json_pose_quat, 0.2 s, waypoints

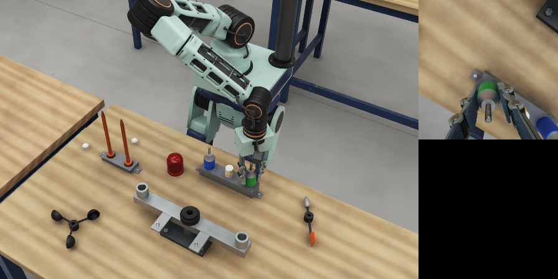R 313 230 72, 0 0 -100, 75 -66 0, 34. Base. Camera 1195 609 1173, -61 -36 -71, -51 86 0
{"arm": {"position": [0.313, 0.230, 0.072], "rotation": [0.000, 0.911, 0.413, 0.002], "gripper": 0.034}, "base": [0.000, 0.000, 0.000]}

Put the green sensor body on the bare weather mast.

{"arm": {"position": [0.315, 0.228, 0.104], "rotation": [0.000, 0.911, 0.413, 0.001], "gripper": 0.026}}
